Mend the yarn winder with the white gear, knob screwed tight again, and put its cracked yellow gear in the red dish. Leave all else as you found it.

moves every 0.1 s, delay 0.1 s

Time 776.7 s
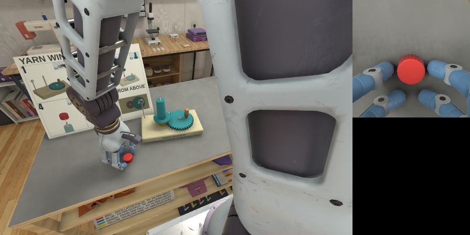C544 R455611314500600500473500404040t518472646i518528646m482523645r482478645e507477281

Rm500504501
hold
Rr500499500
Rm500501500r500499500
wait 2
R500490500
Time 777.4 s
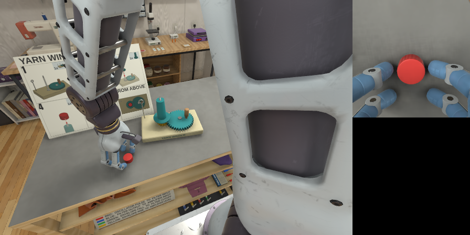C544 R455611314500600500473500404039t518472646i518527646m482527646r482474646e507477281

R501480502500501500500
R506472507500505500500
R511468514500509500500
R516464522500512500500
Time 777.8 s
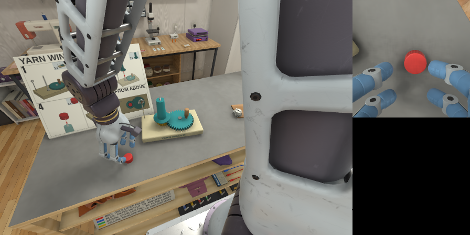C544 R457600317500600500466500406039t518472646i518527646m482527646r482474646e515474277

R519462527500513500500
R522462530500514500500
R523462531500514499500
R524464532500514499500
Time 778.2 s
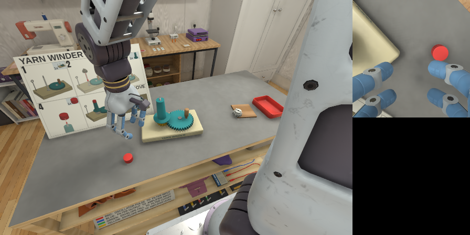C544 R466584329499600500448500415039t518472646i518527646m482527646r482474646e525471273

R524464532500513499500
R524466532500513499500
R524469533500513499500
R523478531500512500500
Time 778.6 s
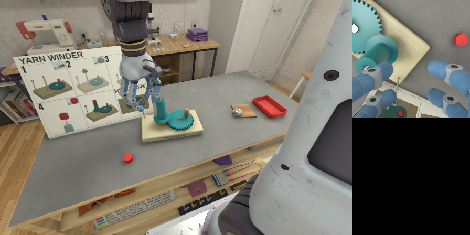C544 R477569343500600499432499427039t518472646i518527646m482527646r482473646e529471273

R520488528501510500500
R514501519501508499500
R507511510500506499500
R502510504
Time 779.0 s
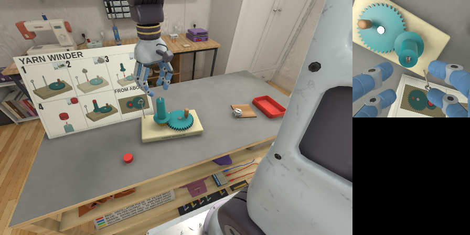C544 R483569352500600499423500437039t518472646i518527646m482527646r482473646e529471276

hold
hold
R500508500
R500515500
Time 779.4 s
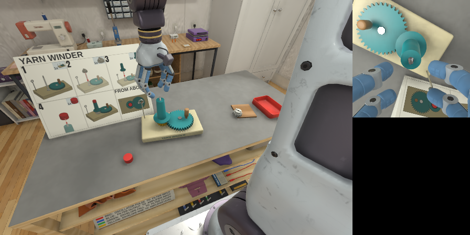C544 R483570352500600500423500436039t518472646i518527646m482527646r482473646e528472277

R501521500
R501522499t500501500i500499500m500499500r500501500
R500519499t500505500i500495500m500495500r500505500
R500513499t500508500i500492500
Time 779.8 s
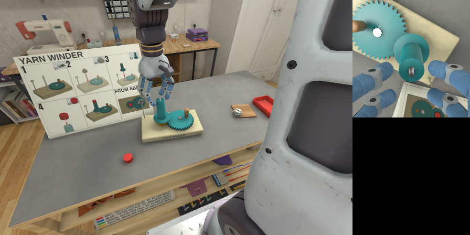C544 R483579352500600500423500436036t518474646i518526646m482526646r482475646e526472280

R500507500t500504500i500495500m500495500r500505500
R500503501t500504500i500495500m500495500r500505500
R500501500t500499500i500500501m500495500r500504500
Rt500504499i500493498m500494498r500506498
